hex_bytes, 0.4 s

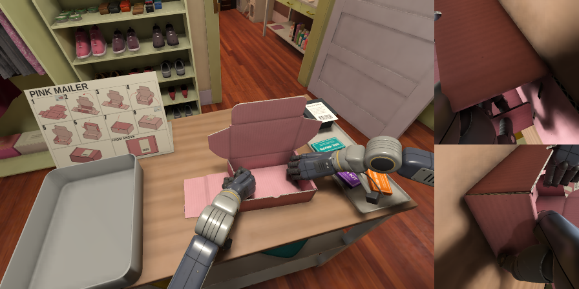R 253 560 389, -4 80 60, -98 10 -19, 4, tips 18 51 122, 21 71 125, 4 70 125, -13 68 121, -28 69 109. L 29 548 365, -26 45 85, -96 -7 -26, 0, tips 15 -35 106, 20 -49 108, 6 -46 62, -10 -43 56, -22 -42 51. Base. Camera 584, -4 73 68, 100 5 0

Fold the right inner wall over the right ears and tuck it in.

8027FF7FB800800800FFF7F27CB81E7FC81E80E8008008007FE81080A8008008007E07F67EE7FE7D27F9F6D7FD8A683C7E277B845800800800800800800800800800800800800
